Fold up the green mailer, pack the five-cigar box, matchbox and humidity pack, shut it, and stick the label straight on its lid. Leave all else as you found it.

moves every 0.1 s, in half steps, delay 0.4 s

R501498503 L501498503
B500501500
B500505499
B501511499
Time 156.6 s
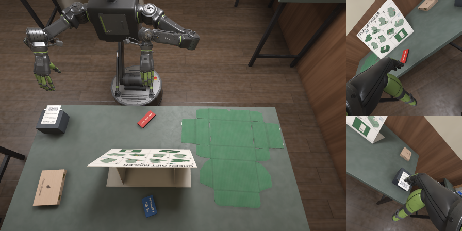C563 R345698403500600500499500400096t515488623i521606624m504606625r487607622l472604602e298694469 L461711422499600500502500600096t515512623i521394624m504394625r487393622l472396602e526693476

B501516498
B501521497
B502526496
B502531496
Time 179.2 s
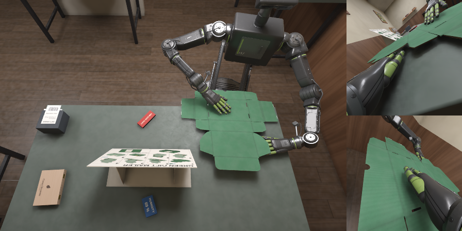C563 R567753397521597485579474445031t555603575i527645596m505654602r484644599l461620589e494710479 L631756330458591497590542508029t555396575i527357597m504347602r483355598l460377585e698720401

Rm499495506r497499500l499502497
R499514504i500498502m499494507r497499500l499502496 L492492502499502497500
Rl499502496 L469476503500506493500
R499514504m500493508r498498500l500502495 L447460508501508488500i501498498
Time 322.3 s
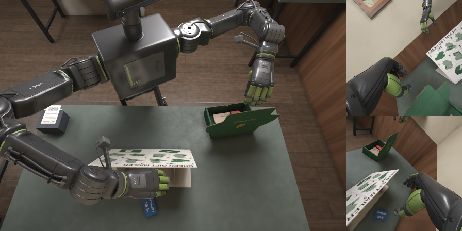C563 R481657269500600500598500518077t514501625i521593625m504593626r487593622l473593608e391598297 L569642342492594466521535591031t515476624i521430625m504430625r487430621l473428609e585633450

R484596477500492500500
R490600486498496499500e517546485
R496600492498498499500
R497598498
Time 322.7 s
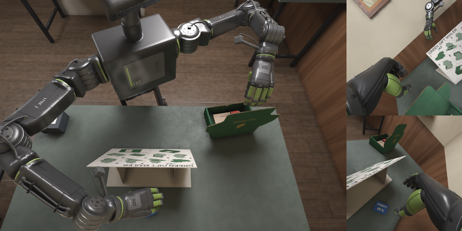C563 R476678258501600501596499529077t514501625i521593625m504593626r487593622l473593608e390617290 L569642342492594466521535591031t515476624i521430625m504430625r487430621l473428609e585633450

R497588501
R497576501e516536494
R499564502
R498552503
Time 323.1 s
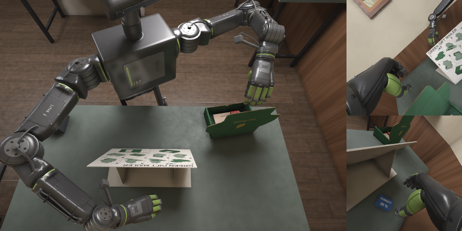C563 R474703255501600501595499532077t514501625i521593625m504593626r487593622l473593608e394631286 L569642342492594466521535591031t515476624i521430625m504430625r487430621l473428609e585633450

R499528502
R499506502
hold
hold
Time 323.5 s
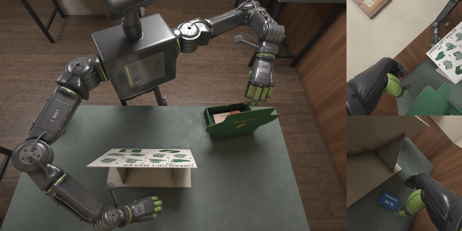C563 R474717255501600501595499532077t514501625i521593625m504593626r487593622l473593608e397637286 L569642342492594466521535591031t515476624i521430625m504430625r487430621l473428609e585633450

hold
hold
R499530502
R499562502
R498572503499498502500
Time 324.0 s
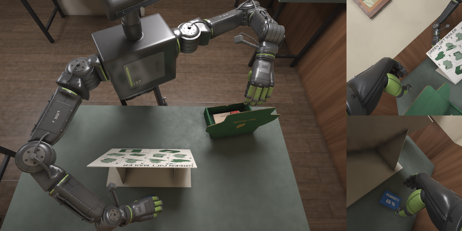C563 R474719255501600500595499532077t514501625i521593625m504593626r487593622l473593608e397640285 L569642342492594466521535591031t515476624i521430625m504430625r487430621l473428609e585633450

R499566502
R499556502
R496546502
R496526502
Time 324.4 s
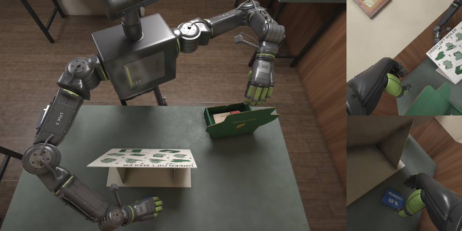C563 R474730256500600501595499533077t514501625i521593625m504593626r487593622l473593608e400646285 L569642342492594466521535591031t515476624i521430625m504430625r487430621l473428609e585633450

hold
hold
hold
R500500500
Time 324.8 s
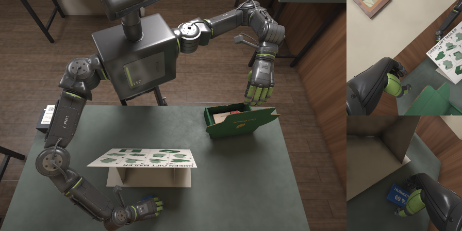C563 R474740256500600500594500533077t514501625i521593625m504593626r487593622l473593608e403653286 L569642342492594466521535591031t515476624i521430625m504430625r487430621l473428609e585633450

R500504500
R499506502
R497506501
R497508501
R499498502
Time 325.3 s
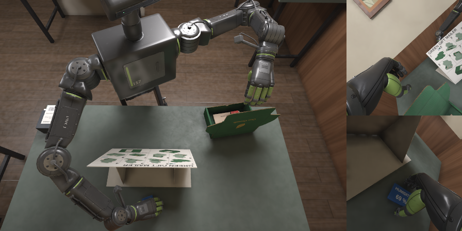C563 R474741256500600500594500533077t514501625i521593625m504593626r487593622l473593608e403654286 L569642342492594466521535591031t515476624i521430625m504430625r487430621l473428609e585633450

R497498501
hold
R497498501
hold
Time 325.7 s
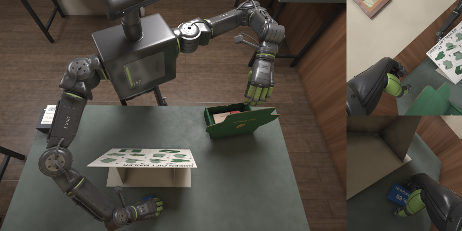C563 R475742256501600500594499533077t514501625i521593625m504593625r487593622l473593608e404655286 L569642342492594466521535591031t515476624i521430625m504430625r487430621l473428609e585633450

hold
Ri500499500m500499500r500499500l499498501
Rt501511500i500488500m500488500r500488500l500488502
Rl500488501
Rt500510500i500489500m500488500r500488500l500488500
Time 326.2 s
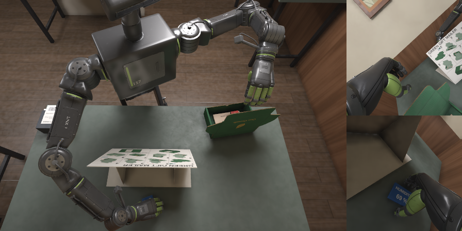C563 R474742256501600500594499533077t514501625i521593625m504593626r487593622l473593608e403655286 L569642342492594466521535591031t515476624i521430625m504430625r487430621l473428609e585633450

Rt500510500i500490500m500489500r500490500l499497499
Rt500510500i500495500m500495500r500495500l500496500
R497500501t500499500i500500499m500500499r500499500
Rt500504499i500499499m500500499r500499500
Rt500509499i500495499m500498499
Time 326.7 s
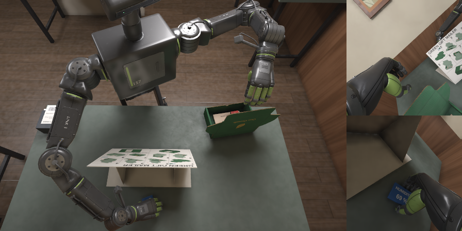C563 R474742255501600500594499533054t515511625i521580626m504580626r487580622l473579609e403655286 L569642342492594466521535591031t515476624i521430625m504430625r487430621l473428609e585633450

R499502502t500511499m500497500
hold
Rt499513499i500493500m500496500l499498500
R499500502
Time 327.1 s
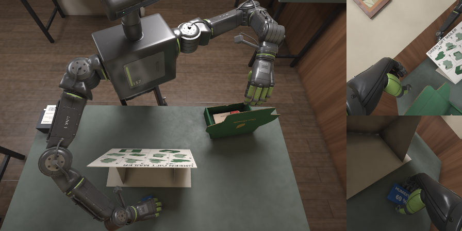C563 R474742255500600500594500533053t516511625i521579625m504579625r487578622l473576609e403655286 L569642342492594466521535591031t515476624i521430625m504430625r487430621l473428609e585633450

Rr501498499l500498500
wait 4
R496480502
R498458503
R499434502
R499416502501498498500t501513499m501495499r499500500e478450497
R500398500501496498500e481442497
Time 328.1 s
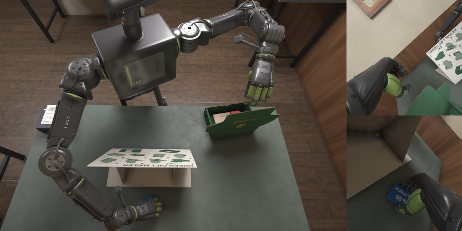C563 R474742255501600500594499533051t515512625i521577625m504578626r488577621l473574609e403655286 L569642342492594466521535591031t515476624i521430625m504430625r487430621l473428609e585633450

R499388502e478436500
R499382502500496500500
R499380502
R499380502502496501500e489446505
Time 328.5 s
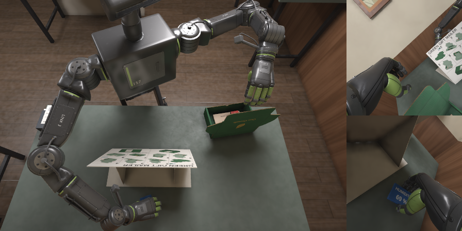C563 R474726255501600500594499534051t515512625i521578626m504578626r488577621l473574609e398643286 L569642342492594466521535591031t515476624i521430625m504430625r487430621l473428609e585633450

R499382502502494501500e497446505
R501384503500494500500e498450506
R506386506501496498500e501456506
R517396514501496498500e509460504
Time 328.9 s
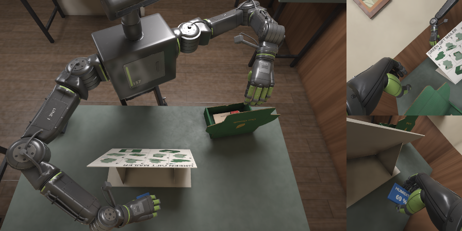C563 R474704255501600500593499536051t515512625i521578626m504578626r487577621l473574609e394634286 L569642342492594466521535591031t515476624i521430625m504430625r487430621l473428609e585632450

R529412524500496500500e522460500
R547428538500496500500
R562438548500496500500
R571450555500496500500
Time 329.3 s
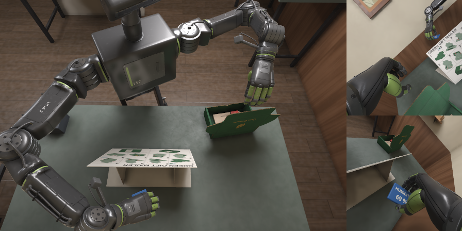C563 R475679256501600500592499539051t515512625i521578626m504578626r487577621l473574609e393623288 L569642342492594466521535591031t515476624i521430625m504430625r487430621l473428609e585633450

R576454558500496500500e552468498
R577458561500496500500e558464500
R572460558500496500500e557470502
R543474536e536484500
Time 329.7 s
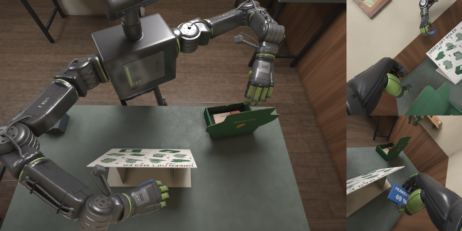C563 R485662264501600500591499542051t515512625i521578626m504578626r487577621l473574609e398615288 L569642342492594466521535591031t515476624i521430625m504430625r487430621l473428609e585633450

Re512496501
R496498499501500498500
hold
hold
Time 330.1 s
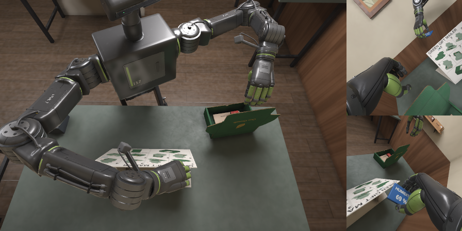C563 R502653277500600500589500545051t515512625i521578626m504578626r487577621l473574609e410608288 L569642342492594466521535591031t515476624i521430625m504430625r487430621l473428609e585633450

B498503499
B495509497
B492516495
B489523492
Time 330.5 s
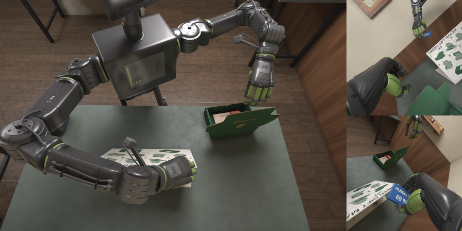C563 R503652278501600501589499545051t515512625i521578626m504578626r487577621l473574609e411607288 L569642342492594466521535591031t515476624i521430625m504430625r487430621l473428609e585633450

B486529490
B483535489
B480540487
B478545485
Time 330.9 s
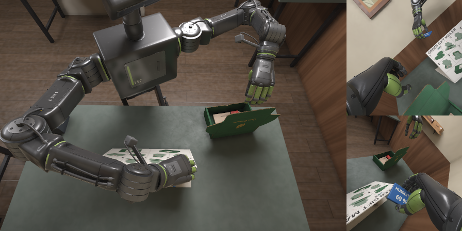C563 R504653280501600501590499544051t515512625i521578626m504578626r487577621l473574609e412607292 L570642343492594467522534591031t515476624i521430625m504430625r487430621l473428609e587633452

B476549484
B474553483
B472556481
B471559480
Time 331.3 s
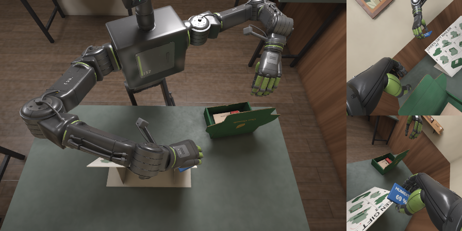C563 R510652292501600501591499541051t515512625i521578626m504578626r487577621l473574609e419607307 L579642353491594467525535590031t515476624i521430625m504430625r487430621l473428609e599633461

B471560480
B471561480
B470562480
B470562480
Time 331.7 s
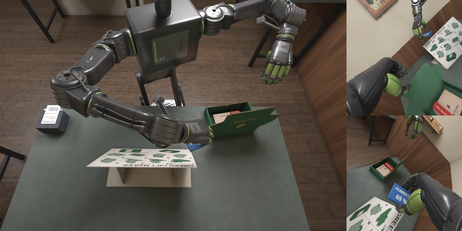C563 R522652313501600501593499536051t515512625i521578626m504578626r487577621l473574609e433607336 L594642369489594467531535589031t515476624i521430625m504430625r487430621l473428609e624633477

B471560480
B472558481
B473556481
B474553482
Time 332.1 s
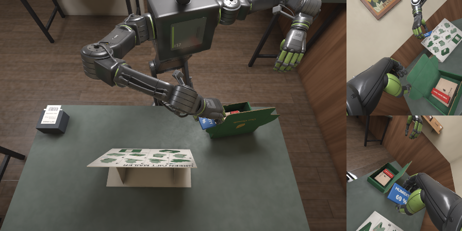C563 R534652330501600501595499531051t515512625i521578626m504578626r487577621l473574609e444608355 L609642383487594468535535587031t515476624i521430625m504430625r487430621l473428609e641633487

Rt502512499i499493499m499495499r501500501 B476549484
B478544486
B481538487
Rr500498499 B484533489
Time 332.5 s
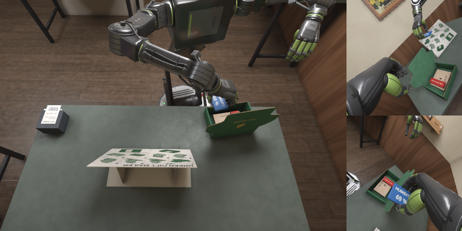C563 R548652349501600500597499525051t515512625i521578626m504578626r487577621l473574609e459608378 L626642397485594469540535585031t515476624i521430625m504430625r487430621l473428609e664633499

B486528491
B489522493
Rt499513499r500499500 B492515495
B496508497
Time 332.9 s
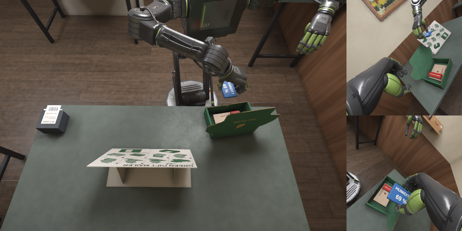C563 R559652363501600500598499520051t516512625i521578626m503578626r488578622l473574609e472608396 L639642407483594469544535583031t515476624i521430625m504430625r487430621l473428609e682633507

hold
hold
hold
hold
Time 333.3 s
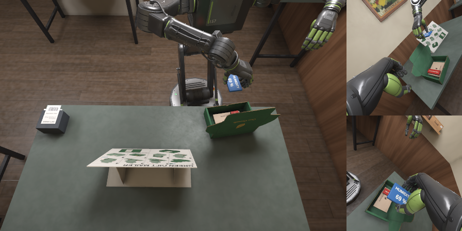C563 R565652370501600500598499518050t516512625i521578625m503578626r488577621l473574609e479608405 L646642412483594470546535582031t515476624i521430625m504430625r487430621l473428609e691633511

hold
Rt499512498
hold
hold
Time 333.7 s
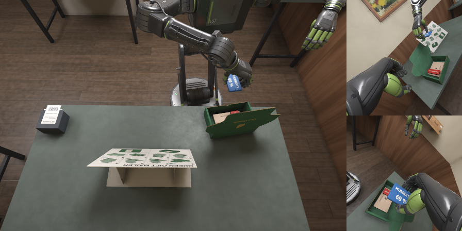C563 R564653369501600501598499518050t516512625i521578625m503578626r488577621l473574609e479608405 L645642412483594470547534581031t515476624i521430625m504430625r487430621l473428609e691633511

hold
L496498502
R498504503e503508499 L498504503e500508500
R498514503e503518499 L498514503e500518500
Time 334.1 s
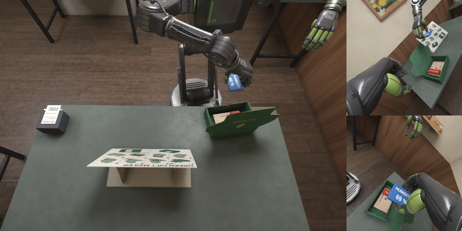C563 R565652370501600500598499518051t515512624i521577625m503578626r488577621l473574609e479607405 L646642412483594470546535582031t515476624i521430625m504430625r487430621l473428609e691633511

R498524503e501528498 L498526503e501528498
R499532502e501534498 L499532502e501534498
R497542501t499513499e501540498 L497540501e500538500
R496548502e501546498 L497548501e499540502
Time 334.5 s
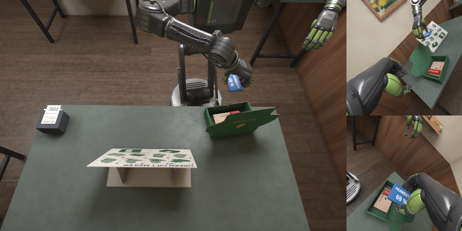C563 R565654369501600500598499518051t515512624i521577625m503578626r488577621l473574609e479609405 L646644412483594470546535582031t515476624i521430625m504430625r487430621l473428609e691634511

R496548502e498548499 L496548502e499542502
R496542502e501544498 L496542502e500544500
R499536502e503540499 L499536502e501542498
R499538502e503540499 L499538502e501542498
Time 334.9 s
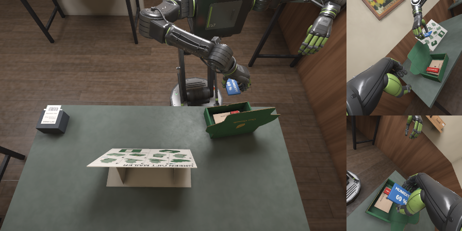C563 R565661369501600500598499518051t515512624i521577625m503578626r488577621l473574609e479615405 L646651412483594470546535582031t515476624i521430625m504430625r487430621l473428609e691640512

R499540502e500542500 L496540502e500542500
R496538502e500542500 L496538502e501540498
R496538502e500542500 L497538501e501542498
R497536501e500540500 L499536502e501542498
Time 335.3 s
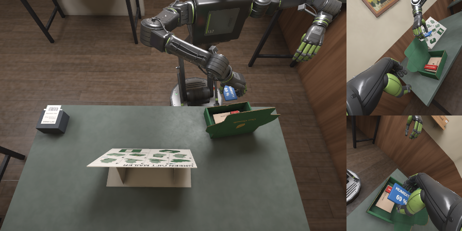C563 R565671370501600500598499518050t514512624i521577625m503578626r488576621l473574609e479625405 L646661412483594470546535582031t515476624i521430625m504430625r487430621l473428609e691649512

R499534502e501538498 L499534502e500540500
R499534502e500536500 L497534501e500536500
R496536502e500536500 L496534502e500536500
R496534502e502536501 L496534502e500536500
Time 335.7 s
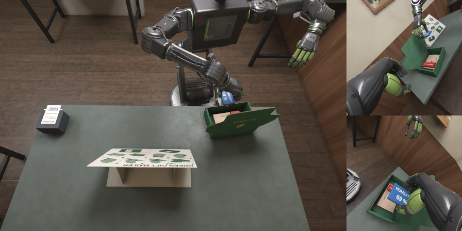C563 R565680370501600500598499518050t514512624i521577625m503578626r488576621l473574609e479634405 L646670412483594470546535582031t515476624i521430625m504430625r487430621l473428609e691659512

R497538501e500540500 L496538502e500540500
R499536502e500540500 L498536503e500540500
R499534502e500538500 L499532502e500538500
R496534502e500538500 L499536502e500538500
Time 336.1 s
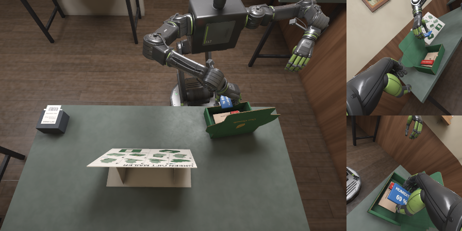C563 R565688370501600500598499518050t514512624i521577625m503578626r488576621l473574609e479642405 L646678412483594470546535582031t515476624i521430625m504430625r487430621l473428609e691667512

R496536502e500538500 L497536501e500538500
R497538501t501513499m501495498e500538500 L496536502e500540500
R499536502e500538500 L496536502e500540500
R499534502e500538500 L497534501e500538500
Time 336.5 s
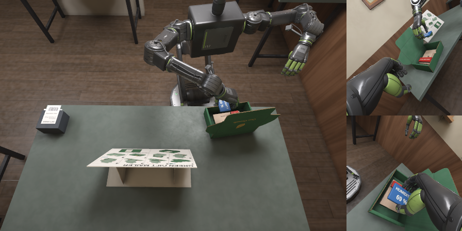C563 R565697370501600500598499518050t514512624i521577625m503578626r488576621l473574609e479651405 L646687412483594470546535582031t515476624i521430625m504430625r487430621l473428609e691675512

R497530501e502536501 L497532501e499538497
R497522501e502530501 L497522501e502538494
R498512503e502520501 L499512502e501524496
Re502504501
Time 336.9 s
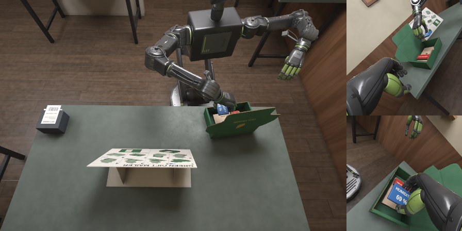C563 R565705370501600500598499518050t515512624i521577625m504578625r488576621l473574609e479659405 L646695412483594470546535582031t515476624i521430625m504430625r487430621l473428609e691684512

R497500501
hold
hold
hold
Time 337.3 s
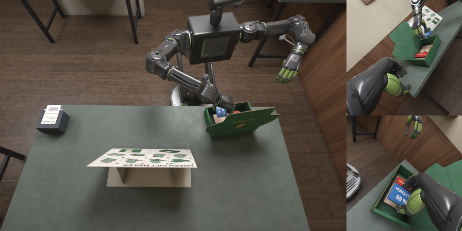C563 R565710370501600500598499518050t515512624i521577625m504578625r488576621l473574609e479666405 L646700412483594470546535581031t515476624i521430625m504430625r487430621l473428609e691691511

hold
Re496524492
Re494542487
Re493546488
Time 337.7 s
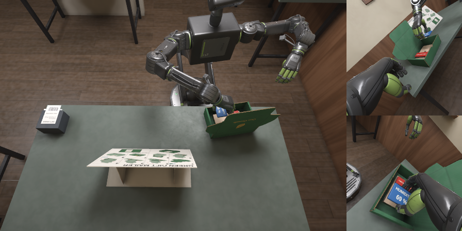C563 R565711370501600500598499518050t515512624i521577625m504578625r488576621l473574609e479666405 L646701412483594470546535582031t515476624i521430625m504430625r487430621l473428609e691691511

Re499544487
Re504544486
Rt502512499m500496499r499499500e506546487
R497500501499500502500e507544490
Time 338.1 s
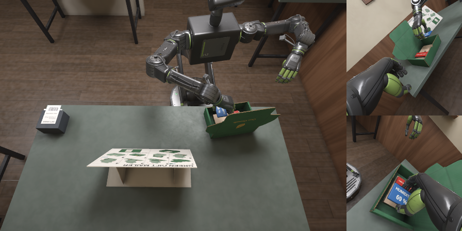C563 R565711370501600500598499518050t515512624i521577625m504578625r488576621l473574609e479670404 L646701412483594470546535582031t515476624i521430625m504430625r487430621l473428609e691691511

Re508540491
hold
hold
hold
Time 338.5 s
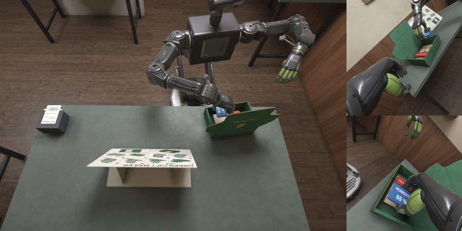C563 R565711370501600501598499518051t515512624i521577625m504578625r487576621l473574609e479680401 L646701412483594470546535582031t515476624i521430625m504430625r487430621l473428609e691691511

R512524486t499513499r500499500
R523548470
R522562471
R515562481
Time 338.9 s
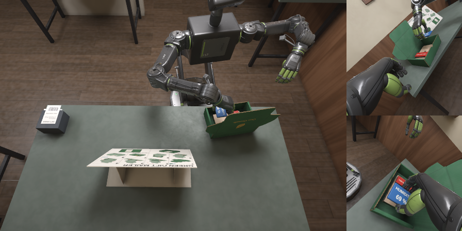C563 R565711370501600500598499518051t516512624i521577625m504578625r487576621l473574609e480685400 L646701412483594470546535582031t515476624i521430625m504430625r487430621l473428609e691691511

R506562492
R499556497
R497546501
R499534502
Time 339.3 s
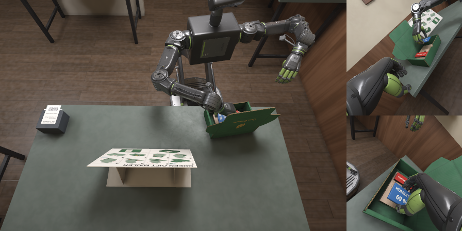C563 R569721364500600501598500518051t515512624i521577625m504578625r487576622l473574609e484689398 L646701412483594470546535582031t515476624i521430625m504430625r487430621l473428609e691691511

R498518503
Rt500509499i500495499m500497499
Rt500503500i500498500m500499500
Rt500499500i500501500m500501500r500501500l500501500
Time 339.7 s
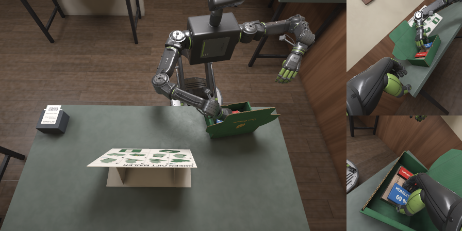C563 R570734364501600500598499518051t515512624i521577625m504578625r487576622l473574609e485697398 L646701412483594470546535582031t515476624i521430625m504430625r487430621l473428609e691691511

R497500501t500497500i500503500m500504500r500503500l500504500
Rt500496500i500505500m500506500r500506500l500506500
Rt500490500i500513500m500512500r500516500l500517499
Rt500493500i500514500m500512500r501514500l500515499
Rt500496500i500512499m501510500r501508500
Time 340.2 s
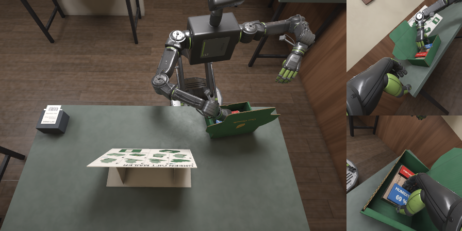C563 R570734364501600500598499518054t515510624i521579625m504579625r487577621l473575609e484697398 L646701412483594470546535582031t515476624i521430625m504430625r487430621l473428609e691691511

Ri500502500m501506500
Rt500501500i500498500m501504500
hold
Ri500498500m500501501
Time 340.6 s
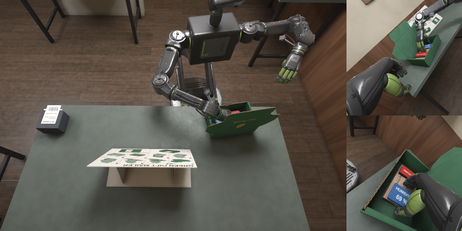C563 R570734364501600500598499518074t515502624i521592626m504590625r487592622l473592608e484697398 L646701412483594470546535582031t515476624i521430625m504430625r487430621l473428609e691691511

Rm500499501
R497494501m500498501 L489494498500498500500
R497468501 L455480482500492500500
R496438502m499498500 L419464463502486501500
R485418504m499498499 L401456453503482499500
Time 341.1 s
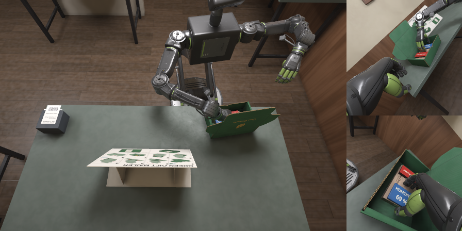C563 R570734364501600500598499518075t515503624i521591625m505594625r488592622l473592608e484697398 L646701412483594470546535582031t515476624i521430625m504430625r487430621l473428609e691691511

R469414511e477452509 L397454453502480501500e487484350
R433434525500504500500m500499500 L399454454502478501500e474468352
R398460538500506500500 L399452457500478500500
R379478537500514500500 L397452456500480500500
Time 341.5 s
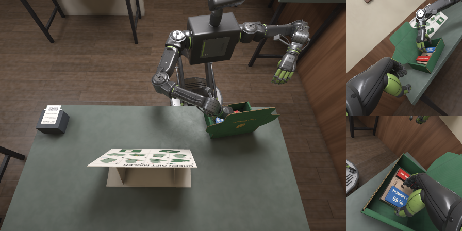C563 R569723364501600500598499518074t515503624i521591625m504592626r488592622l473592608e484693398 L632695405485594470539534586031t515476624i521430625m504430625r487430621l473428609e693692491

R375488529500522500500 L397454456501482503500
R375492525502526501500e398504574 L399456454501482503500
R375494525502526501500e410500577 L400454455502480501500
R377492526502528501500e418502583 L400454455502480501500
